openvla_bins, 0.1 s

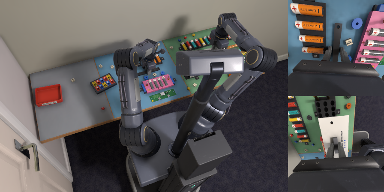R 393 -250 1340, -4 51 86, 35 81 -47, 13. L 24 -156 1483, -4 51 86, 35 81 -47, 28. Base. Camera 1202, 4 -51 -86

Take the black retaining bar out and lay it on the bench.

128 128 128 128 128 128 1 129 123 120 128 128 128 77 128 128 128
